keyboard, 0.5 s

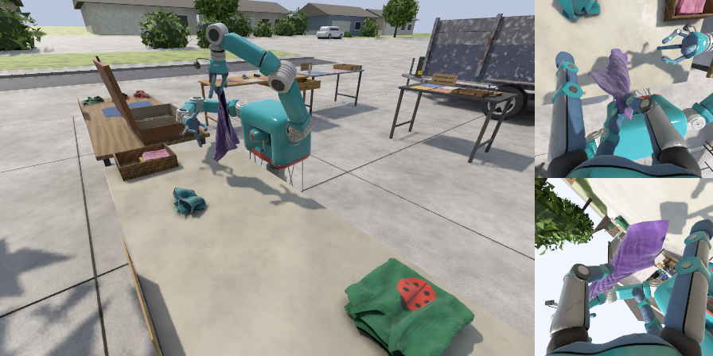R -349 420 1261, 63 15 -76, 77 -3 63, 40, tips 0 -27 123, 96 0 109, 0 26 123, -97 0 108. L -208 197 1124, -10 98 15, -96 -13 24, 0, tips 0 8 125, 83 0 119, 0 -4 127, -76 0 122. Base. Camera 640, 0 49 87, 100 1 0

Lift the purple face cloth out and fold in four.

R> f2 s10 k1 q4 x1 L> k4 e37 j5
